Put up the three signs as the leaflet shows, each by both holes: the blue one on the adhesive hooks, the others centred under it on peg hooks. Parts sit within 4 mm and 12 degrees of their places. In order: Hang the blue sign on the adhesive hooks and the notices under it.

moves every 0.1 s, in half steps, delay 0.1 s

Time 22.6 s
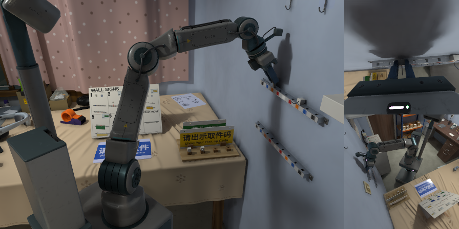C526 R594574471557582506513499401017e477547453

R506506500
R503506500
R503508500
R501512501
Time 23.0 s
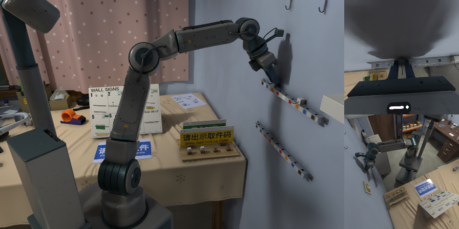C526 R595575471557582506513499401017e478547454

R500516500
R500516500
R500512500
hold
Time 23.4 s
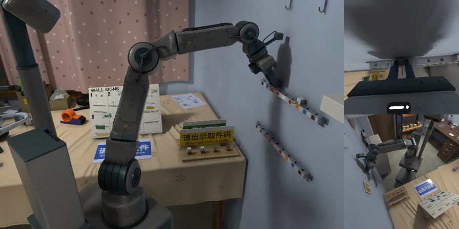C526 R595578471557582506513499401017e477547454

hold
R500504500500500500515
hold
hold
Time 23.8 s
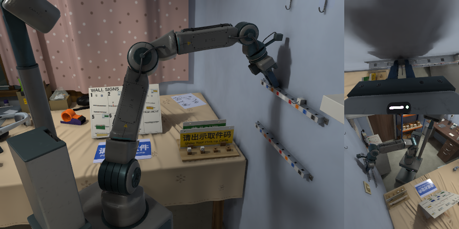C526 R595578471557582506513499401028e476547454

hold
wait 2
R493488498
R480476497
R453466495
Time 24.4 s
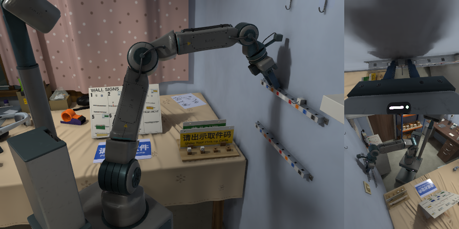C526 R595578471557582506513499401032e476546454

R429472493e436476470
R419496500500492500500
R425526511499482501503
R443558524500470503500
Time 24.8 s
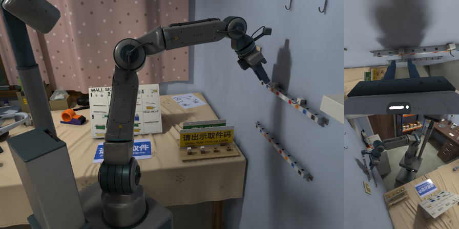C526 R583573471557582507514499401032e465542447

R457576533500464503500
R464584537499460501500
R464584540500458500504
R462584539500458500500
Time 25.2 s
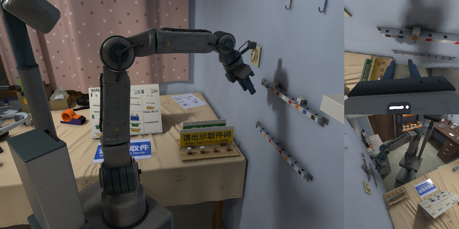C526 R573587477553582520537499407035e459537435

R462584539501458501500
R462584539501460501500
R464582537501460501503
R462582536499458501500
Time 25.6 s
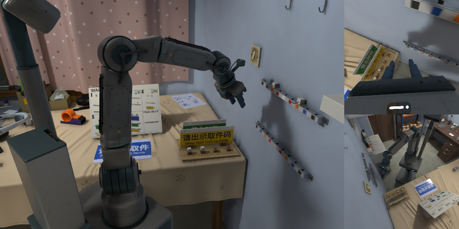C526 R566604485545582535562499422039e462536428

R462584536499458501500
R461584537500458500500
R461584537501458501500e523512542
R460584536501458501500e527516549
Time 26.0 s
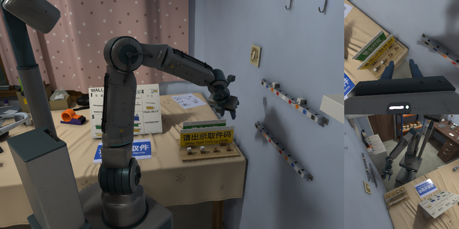C526 R558621493533583546582499443042e465537433

R461584537500458500500
R461582535500458500500
R461582535500458500500
R461584535501458501500
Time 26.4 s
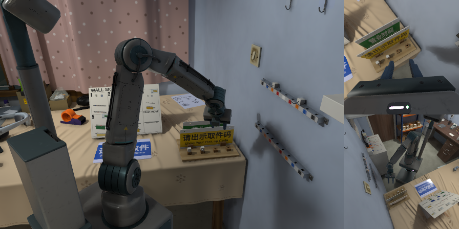C526 R550638500517583553595500469042e471541443

R461584535501458501500
R463584533500460500500
R462582536500462500500e538542560
R468580539500470500500e533546560
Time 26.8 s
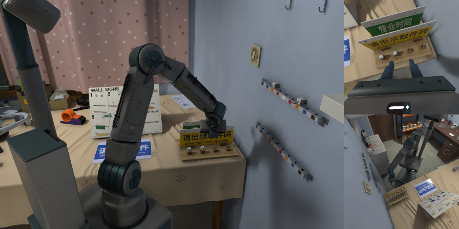C526 R542655507501583556600501497042e480548453

R478576541500482500500e529546556
R488560534500492500500
R492542527
R498520516
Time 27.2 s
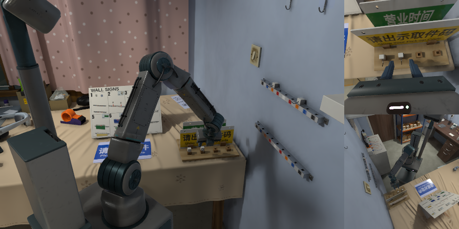C526 R537670515492583556599501512042e486556464

R500508506
hold
hold
R498506504500500500497
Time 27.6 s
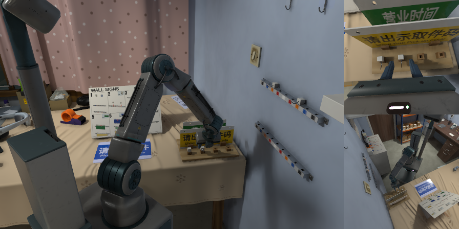C526 R537673517492583556599501513042e487558466

R498512510500500500491
R497524517
R495532521501500501497
R494528520
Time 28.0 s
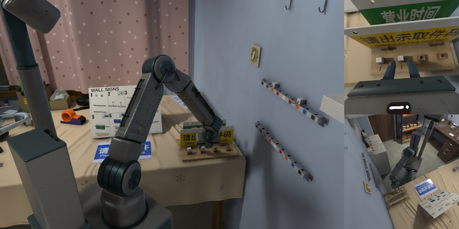C526 R537676519492583556599501513033e488560468

R497520514
R498508507
hold
hold
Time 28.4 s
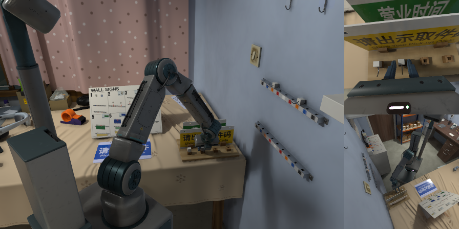C526 R536680522492582556599501513030e490563471

R500500500500500500470
R500500500
hold
hold
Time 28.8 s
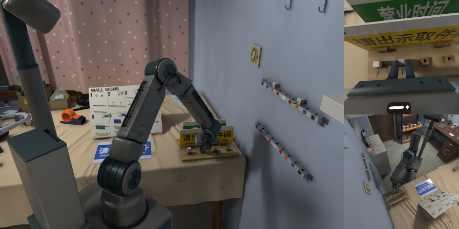C526 R536680522492582556599501513017e490563471

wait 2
R500492500
R500482500
R500468500
R501458499500502500500
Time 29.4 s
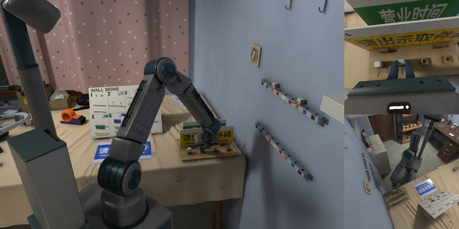C526 R536678522492582556599501513017e489562470

R504438490500512500500
R510422476500524500500e457450455
R522420454500532500500e457448447
R535434433500536500500
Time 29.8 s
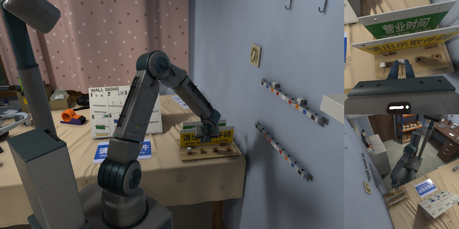C526 R537665519498582557600501502017e483555464

R548448418500540500500
R553454408499540499500
R554456404499540499500
R553456402500542500500
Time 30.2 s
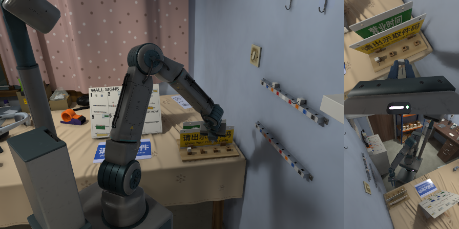C526 R547654502514582555597501475017e478546451

R553456402500542500500
R553456402497542500500e478480454
R553456402497542500500e478482460
R552456403500542500500e482484461
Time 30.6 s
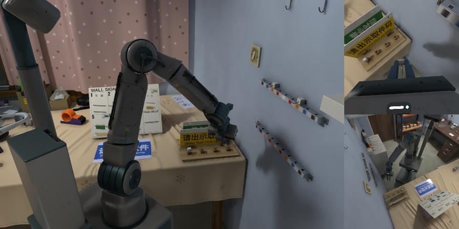C526 R557645482529582548585501447017e475541440

R553456402501542499500e485486462
R553458399499542499500
R552456401499542499500
R552456401499542499500
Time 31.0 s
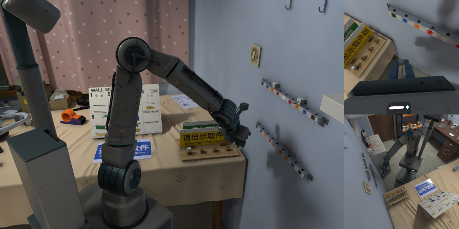C526 R568636462543582538566500425017e471538433

R552456401499540499500
R552456401500540500500e498502507
R550456399500542500500
R552458401499542499500
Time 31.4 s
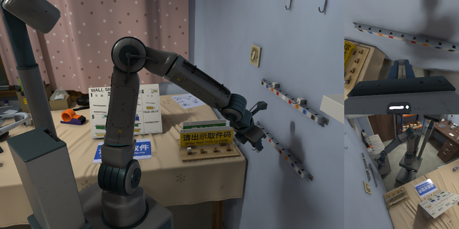C526 R578627441552582524542500409017e470537430

R552460403499540499500
R553466413499536499500
R558482442500526500500
R563502470500516500500
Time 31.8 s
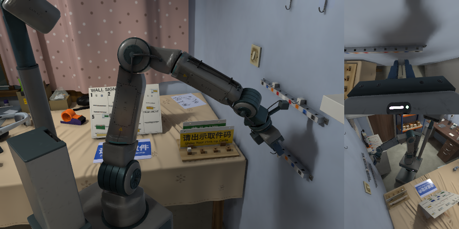C526 R588620423557582509517500401017e474539436

R554514490
R538514499
R518506502
hold
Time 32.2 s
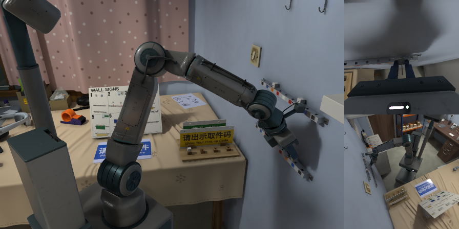C526 R598622420557582507512500401017e485544442

hold
hold
hold
R507508504
R513514507501500501500e520512515
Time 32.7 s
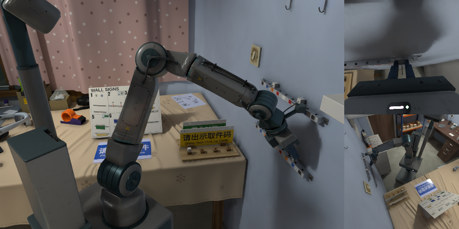C526 R598622421557582507512500401017e486545442

R513514507
R510510504
R504506502
R506506500
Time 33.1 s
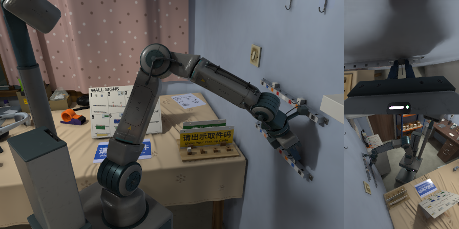C526 R601624422556582507512501401017e489547444

R507506502
R508506500
R506504500
R503506500
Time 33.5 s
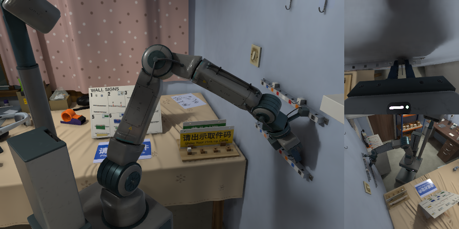C526 R601625422556583508512501401017e490547444

R503512500
R501514501
R500514500
R500512500
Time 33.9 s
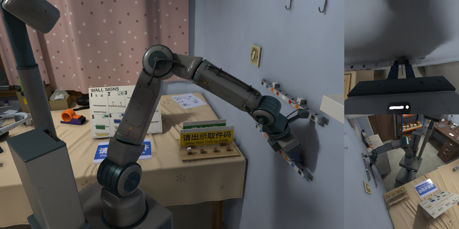C526 R601627422556582507512501401017e491547444

R501508499
hold
hold
R501504499500500500515
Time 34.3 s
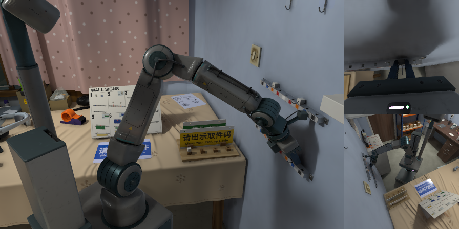C526 R601628422557582508512501401017e491547444

hold
hold
hold
R499500501
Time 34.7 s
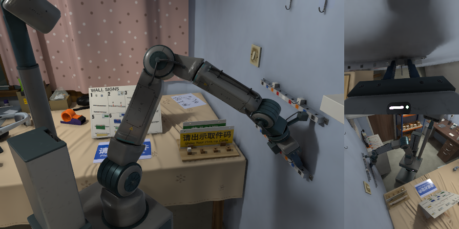C526 R602629422557582508512501401032e491547444

hold
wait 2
R492488500
R480476497
R453466495
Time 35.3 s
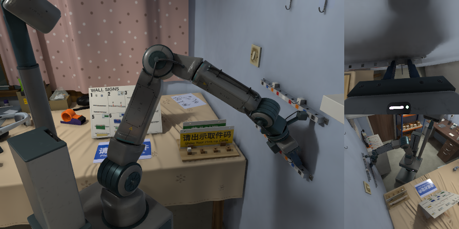C526 R601628422557582508512501401032e490547444

R431470494499498501500
R416486508500490500500
R416506528501482501503e426466446
R427526554500472503500
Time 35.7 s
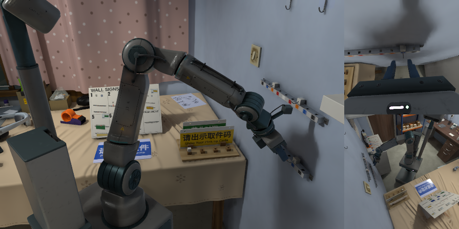C526 R585624423556582511519501402035e474539434

R438536574499464501500
R443540582500458500500
R443538582500458500504
R442536584499458501500
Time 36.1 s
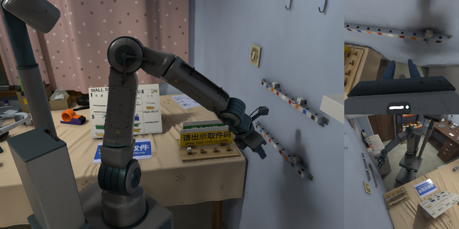C526 R574630437552582524541501409039e469536426

R440538585500458503500
R442538581501460501500
R442538581501460501503
R440538582500458500500
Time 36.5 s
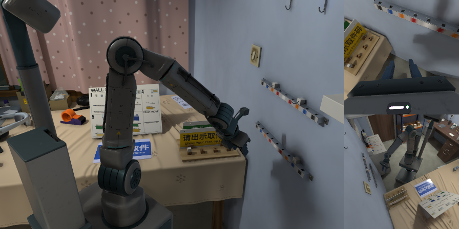C526 R562638454543582537565500424042e468536423

R440538582500458500500
R440538579501458501500e508508540
R440538582501458501500
R440538582501458501500
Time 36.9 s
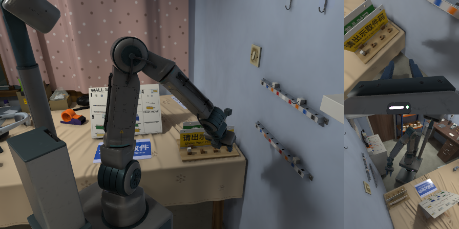C526 R550646470530583548584501446042e469537428

R439538581500458500500
R439538578500458500500
R438538579500458500500
R439538578501458501500
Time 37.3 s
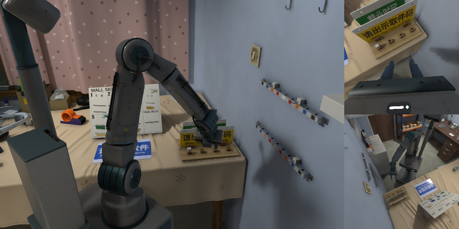C526 R538653487515583554596501473042e472540438

R439538578501460501500
R440538577501460501500e507526562
R445540575500462500500
R456548567500470500500
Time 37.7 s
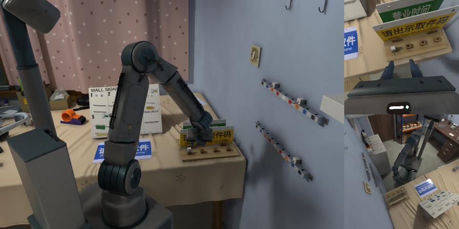C526 R525662505497583556600501504042e474546453

R470554559500482500500
R484550544
R491540531
R497522514
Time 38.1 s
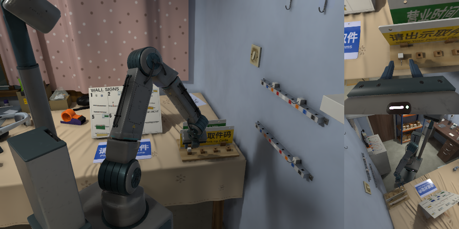C526 R520671514492583556599501513042e477551461

hold
R501500499
hold
hold
R498506504500500500497
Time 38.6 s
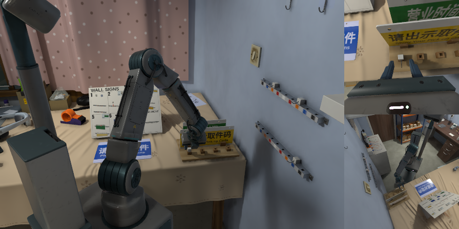C526 R520673515492583556599501512042e477553464

R498514510501498501491
R495524518
R494530523501500501497
R494526520
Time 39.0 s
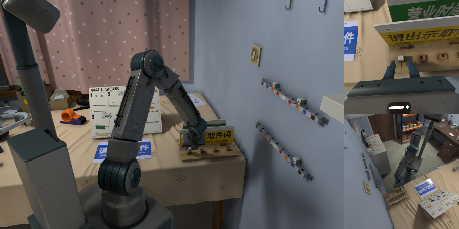C526 R520676517491582556599502513033e479555466

R497518514
R498510507
hold
hold
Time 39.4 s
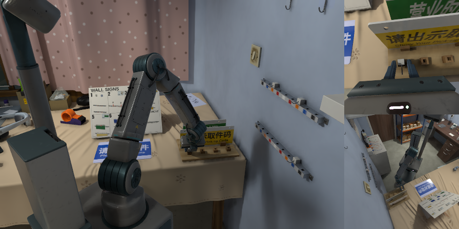C526 R519680520491582556599502513030e479558470

hold
R500498500501500499470
hold
hold
hold
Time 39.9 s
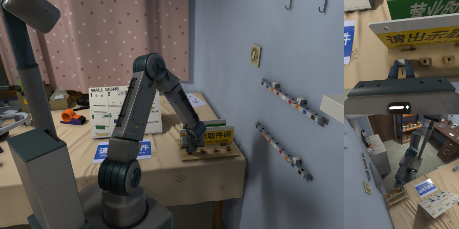C526 R519680520492582557599501513017e479558470

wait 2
R500492500
R500482500
R500470500
R501458499
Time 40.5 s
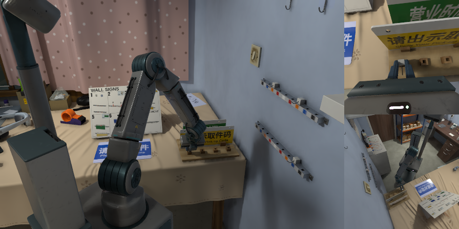C526 R519678520492582557599501513017e479557469

R507438490500512500500
R515418480500524500500e462450437
R526412472500532500500e459450431
R540416470499536501500
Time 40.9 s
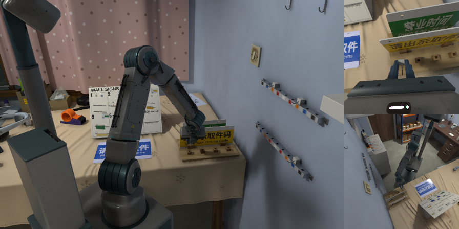C526 R521662517499582558600501499017e472547456

R556424469499540501500
R561426469500542500500
R563428467499542499500
R563426465499542499500
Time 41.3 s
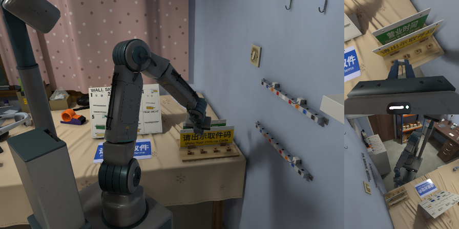C526 R533647510515582555596502471017e467541444

R564426463500542500500
R563428465500542500500
R563432465500542500500
R562436466499542499500e477496494
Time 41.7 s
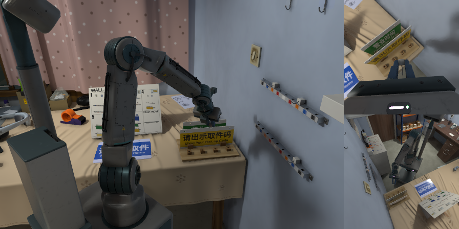C526 R546632503530582548584501445017e463538437

R563448465499542499500e479502512
R562462466499542499500e482508528
R562476463500542500500e486512541
R562482460500542500500
